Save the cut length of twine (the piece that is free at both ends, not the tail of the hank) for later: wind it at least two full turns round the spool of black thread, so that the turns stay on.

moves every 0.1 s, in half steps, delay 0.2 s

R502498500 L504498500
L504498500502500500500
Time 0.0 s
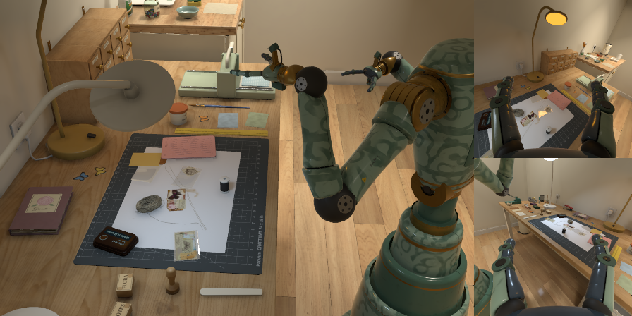C534 R588676605426507433433482572083t500451596i500549597e665700600 L508626525430507571570491571083t500550596i500451597e552678468

L506498505506504496500
L509500515515510491500
L514498525527516484500e504506502
L521498532536524473500e506506500
L529498538545530462500e506508501
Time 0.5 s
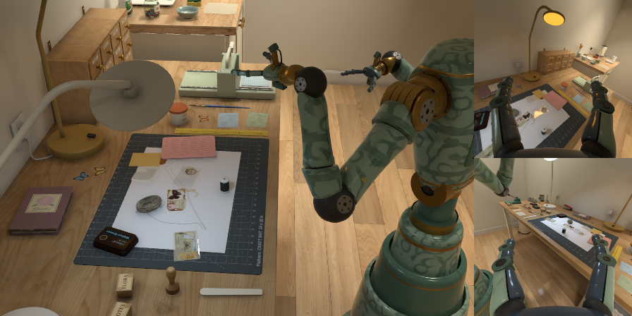C534 R588676605426507433433482572083t500451596i500549597e665700600 L509626527432505574572485567083t500550596i500451597e552679469

L534494541556536453500e506514503
L538490543565542442500e508516505
L539486539570548428500e509518507
L539482531575556415500e511520509
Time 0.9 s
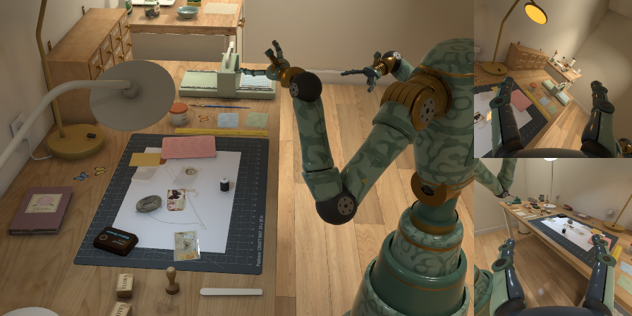C534 R588676605426507433433482572083t500451596i500549597e665700600 L514625535450494586575447540083t500550596i500451597e554681469

L532480521580560405500e513522509
L523478510583566393500e515522511
L510480497587572384500e515524511
L491486487590574376500e517524513
